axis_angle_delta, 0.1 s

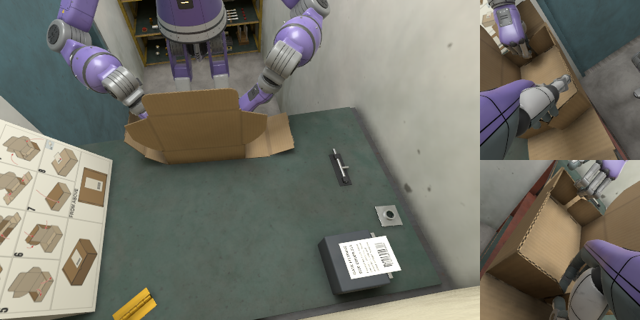R 478 -79 893, 24 -13 -96, 22 97 -7, 1, tips 17 32 109, 19 51 109, 7 46 60, -10 43 54. L 439 202 932, -2 22 -98, -11 97 22, 0, tips 64 -96 80, 23 -77 102, 5 -83 110, -13 -78 105. Base. Camera 978 122 1557, -53 2 -85, 8 100 -3

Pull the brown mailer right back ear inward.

right position: 0.1 -0.2 -0.1; rotation: 0.25 0.90 -0.35 1.2; gripper: 0.5; thumb: 0.1 -0.4 -0.1; index: -0.1 0.8 0.0; middle: 0.0 -0.2 0.3; ring: 0.0 -0.1 0.4
left position: -0.3 0.1 -0.9; rotation: 0.85 0.41 -0.34 1.5; thumb: 0.0 -0.1 -0.1; index: 0.1 -0.4 0.3; middle: 0.1 -0.5 0.3; ring: 0.0 0.0 0.0
base: 0.0 0.0 0.0
